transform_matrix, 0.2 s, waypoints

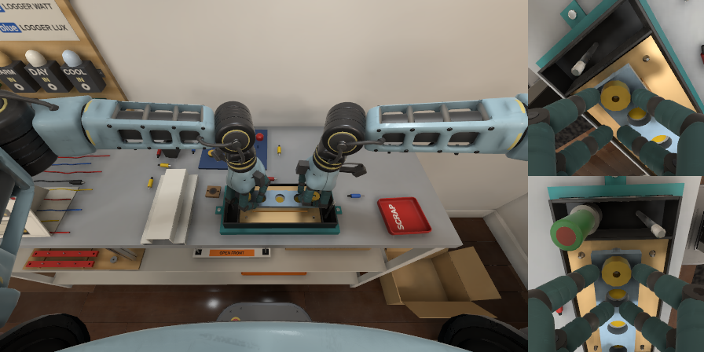R 400 -111 889, 0 11 -99, -100 1 0, 27, tips 18 -22 131, 19 22 131, -19 10 128, -19 -9 127. L 388 32 888, -6 -8 -99, 79 -61 0, 26, tips 18 21 131, 19 -21 131, -19 -10 127, -19 9 127. Base. Head 0 55. Camera 126 0 1363, 57 0 -82, 0 -100 0
right matrix: -0.014 -1.000 0.004 0.400 -0.994 0.014 0.106 -0.111 -0.106 -0.002 -0.994 0.889; gripper: 0.027; thumb: 0.018 -0.022 0.131; index: 0.019 0.022 0.131; middle: -0.019 0.010 0.128; ring: -0.019 -0.009 0.127
left matrix: 0.605 0.794 -0.065 0.388 0.789 -0.608 -0.082 0.032 -0.104 -0.001 -0.995 0.888; gripper: 0.026; thumb: 0.018 0.021 0.131; index: 0.019 -0.021 0.131; middle: -0.019 -0.010 0.127; ring: -0.019 0.009 0.127
base: 0.000 0.000 0.000
head: 0.001 0.961

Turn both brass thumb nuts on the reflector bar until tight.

right matrix: 0.859 -0.504 -0.090 0.384 -0.501 -0.864 0.055 -0.119 -0.106 -0.002 -0.994 0.887; gripper: 0.028; index: 0.019 0.021 0.131; middle: -0.019 0.021 0.131; ring: -0.019 -0.021 0.131
left matrix: -0.391 0.920 0.040 0.406 0.915 0.393 -0.093 0.030 -0.101 0.000 -0.995 0.888; gripper: 0.027; index: 0.019 -0.021 0.130; middle: -0.019 -0.020 0.131; ring: -0.019 0.020 0.130
base: 0.000 0.000 -0.001
head: 0.005 0.959
